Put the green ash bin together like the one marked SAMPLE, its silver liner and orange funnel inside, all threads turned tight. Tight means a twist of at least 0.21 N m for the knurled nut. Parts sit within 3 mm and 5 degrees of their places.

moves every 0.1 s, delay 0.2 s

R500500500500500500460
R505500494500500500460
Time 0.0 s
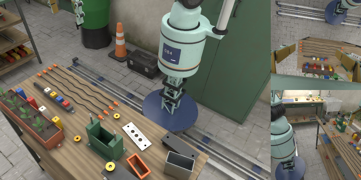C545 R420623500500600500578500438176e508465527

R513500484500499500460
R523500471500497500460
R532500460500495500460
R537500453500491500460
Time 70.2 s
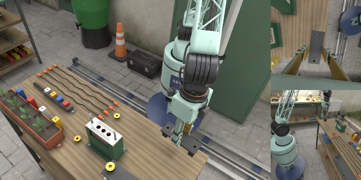C545 R546675368499600499569501573056e568521462

R460453502501498500500
R453461502
R447468502500498500500
R442474503500498501500
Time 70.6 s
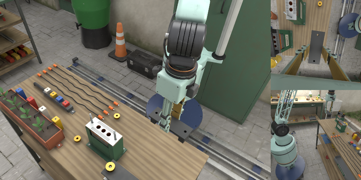C545 R532656368501600499567500575056e565518469

R440480504501498502500
R439486503501498502500
R438491503
R439494503500499502500
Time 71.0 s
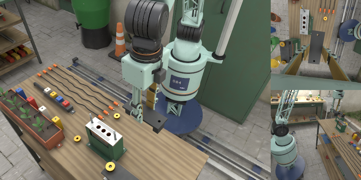C545 R504644370501600500564499577056e552520470

R442497503500498502500
R450502503
R460506502
R473512501
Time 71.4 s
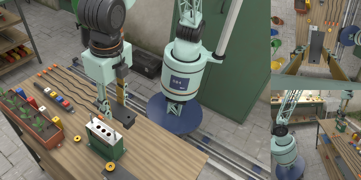C545 R481642372502600500562498578056e542524468

R484517501
R493517500
R498512500
R501505500
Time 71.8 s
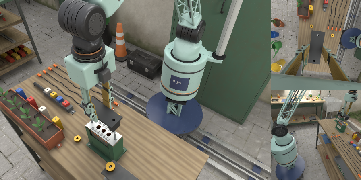C545 R471648372501600501563499578056e534529465

hold
hold
hold
R500507500
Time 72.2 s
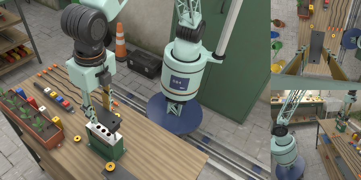C545 R471650372500600500563500578056e535528465

R500514500
R500511500
hold
R500499500
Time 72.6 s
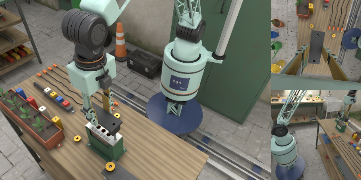C545 R471654372500600501563499578056e534529464

hold
hold
hold
R500510500
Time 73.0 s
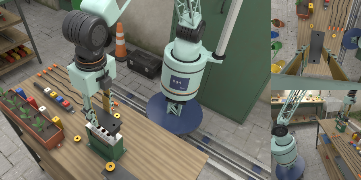C545 R471654372500600500563500578056e534529464

R500521500
R500526500
R500523500
R500516500
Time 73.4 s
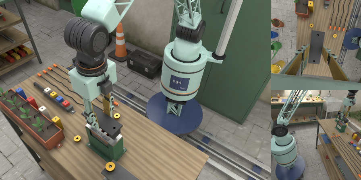C545 R471660372500600501563500578056e533530463

R500510500
hold
R500501500
hold
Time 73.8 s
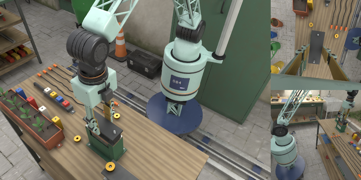C545 R471666372500600500563500578056e532532460

hold
R500501500500500500521
hold
hold
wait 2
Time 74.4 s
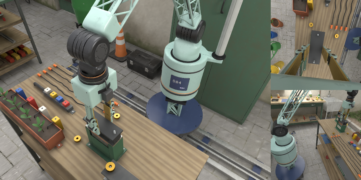C545 R471666372500600500563500578062e532532461

hold
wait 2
R500488500
R500476501500500500472
R501471504
